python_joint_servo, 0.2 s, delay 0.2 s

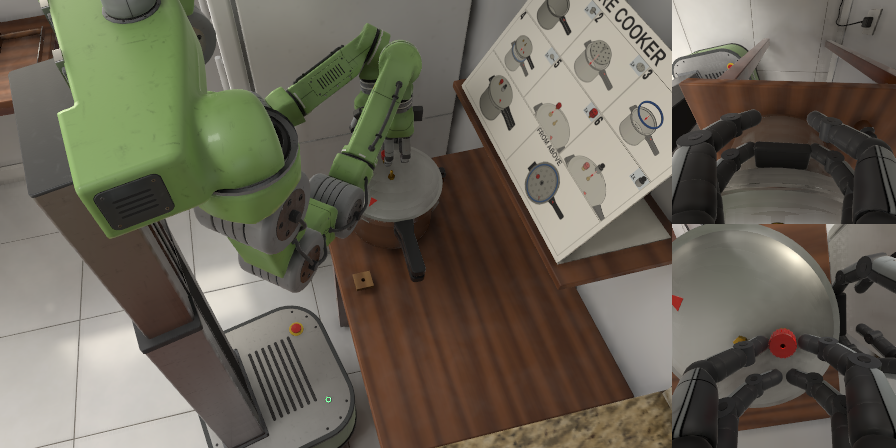R joints -38 10 44 62 113 155 84, 458 94 971, 0 0 -100, 39 92 -1, 28, tips 18 -22 146, 18 22 146, -18 9 142, -18 -10 142. L joints 9 -13 54 65 138 144 -73, 465 195 902, -6 -25 -97, 98 -21 0, 43, tips 18 30 147, 18 -30 147, -18 -35 147, -18 34 147. Torso joints 776. Base. Camera 25 -636 1911, 20 54 -82, 91 -42 -5
right.servo_j([-0.659, 0.171, 0.760, 1.083, 1.981, 2.711, 1.471])
right.gripper.move(0.028)
right.move_thumb(0.018, -0.022, 0.146)
right.move_index(0.018, 0.022, 0.146)
right.move_middle(-0.018, 0.009, 0.142)
right.move_ring(-0.018, -0.010, 0.142)
left.servo_j([0.149, -0.235, 0.950, 1.137, 2.404, 2.516, -1.273])
left.gripper.move(0.043)
left.move_thumb(0.018, 0.030, 0.147)
left.move_index(0.018, -0.030, 0.147)
left.move_middle(-0.018, -0.035, 0.147)
left.move_ring(-0.018, 0.034, 0.147)
torso.move(0.776)
base.move(0.000, 0.000, 0.000)

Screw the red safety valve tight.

right.servo_j([-0.689, 0.150, 0.887, 0.922, 2.104, 2.562, 0.662])
right.gripper.move(0.030)
right.move_index(0.018, 0.023, 0.146)
right.move_middle(-0.018, 0.022, 0.146)
right.move_ring(-0.018, -0.022, 0.146)
left.servo_j([0.149, -0.237, 0.950, 1.142, 2.406, 2.514, -1.271])
left.gripper.move(0.044)
left.move_index(0.018, -0.030, 0.146)
left.move_middle(-0.018, 0.006, 0.132)
left.move_ring(-0.018, -0.006, 0.132)
